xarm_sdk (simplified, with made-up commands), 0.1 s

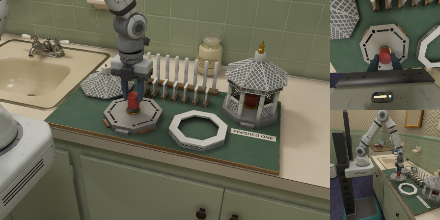R 423 -197 891, 1 0 -100, 5 -100 0, 35. Base. Camera -342 -561 1413, 78 27 -56, 34 -94 2
arm.set_servo_cartesian([423.2, -197.0, 890.5, -179.9, -0.4, 2.6])
arm.set_gripper_position(268)
base.move(0.0, 0.0, 0.0)

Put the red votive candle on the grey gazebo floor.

arm.set_servo_cartesian([422.5, -196.1, 882.2, -179.9, -0.3, 2.7])
arm.set_gripper_position(249)
base.move(0.1, 0.0, 0.0)
